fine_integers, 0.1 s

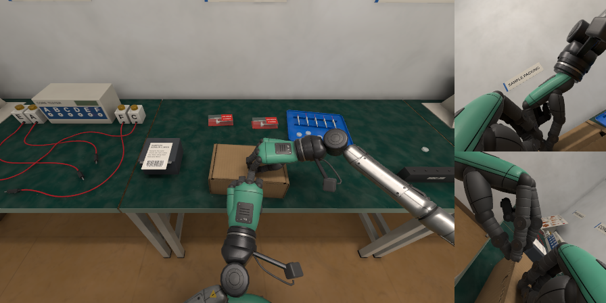R 448 -99 100, 20 41 -89, 3 91 42, 0, tips 16 46 122, 25 53 126, 5 46 123, -10 43 55, -22 42 50. L 387 -91 129, 82 -24 -52, -52 6 -85, 0, tips 15 -42 124, 23 -50 125, 5 -51 125, -10 -42 60, -22 -41 55. Base. Head -3 43. Camera 112 -4 553, 67 -4 -74, -5 -100 0
44759,-9872,10018,1041,28819,6345,0,1596,4604,12152,2452,5308,12637,501,4611,12303,-1008,4341,5523,-2213,4250,5046,38652,-9088,12919,-14844,18057,-10839,0,1450,-4199,12357,2349,-5032,12545,550,-5085,12476,-990,-4151,6035,-2173,-4051,5466,0,0,0,-505,7580

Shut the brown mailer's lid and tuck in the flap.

44734,-9827,8928,1046,28827,6340,40,1547,5156,11954,2304,4859,12385,501,4559,12256,-1023,4212,5814,-2136,4091,5403,38678,-9068,13141,-14916,18123,-10736,0,1469,-4514,12232,2356,-4883,12457,555,-5090,12424,-1000,-4142,5980,-2144,-4057,5468,4,-4,1,-530,7575
